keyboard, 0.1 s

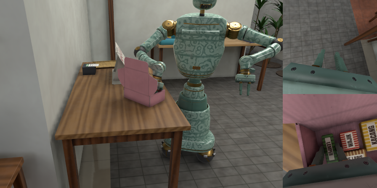R 68 617 1358, -24 93 -28, -75 0 66, 36. L 665 557 1315, -11 85 -52, -98 1 21, 32. Base. Camera 641, 0 40 92, 100 -1 0

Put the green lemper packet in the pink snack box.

R> s1 z10 L> i1 e7 l1
